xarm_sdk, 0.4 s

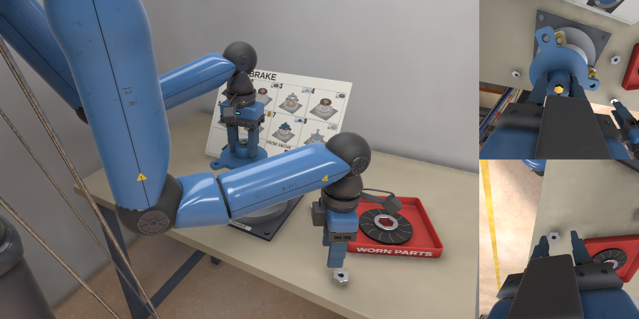R 343 -389 68, 0 1 -100, 80 60 1, 45. L 438 -92 160, 0 0 -100, 20 -98 0, 43. Base. Camera -140 -574 586, 65 56 -52, 63 -77 -4
right.set_servo_cartesian([343.0, -388.6, 67.6, 179.4, -0.4, 126.7])
right.set_gripper_position(411)
left.set_servo_cartesian([437.5, -91.8, 160.4, -179.9, 0.1, 11.4])
left.set_gripper_position(392)
base.move(0.0, 0.0, 0.0)

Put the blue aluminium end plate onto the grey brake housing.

right.set_servo_cartesian([341.0, -412.7, 52.6, 180.2, 0.0, 124.0])
left.set_servo_cartesian([438.8, -113.8, 153.6, -180.3, 0.0, 11.4])
left.set_gripper_position(303)
base.move(0.1, 0.1, 0.0)
